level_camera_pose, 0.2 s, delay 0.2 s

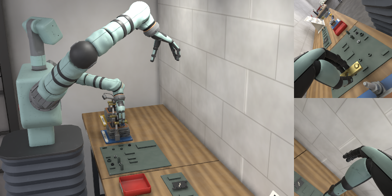R 61 292 1413, 0 100 0, 97 0 24, 81, tips 13 -10 103, 18 89 104, 3 90 105. L -167 743 1912, 0 100 -1, -34 1 94, 13, tips 13 -26 104, 20 -51 105, 6 -52 105. Base. Camera 1756, -1 30 95, 100 3 0
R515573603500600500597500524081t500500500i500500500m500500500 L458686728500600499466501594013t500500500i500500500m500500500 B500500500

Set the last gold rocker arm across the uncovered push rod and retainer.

L453679747500600500464500593000t502487497i499507498m499505498
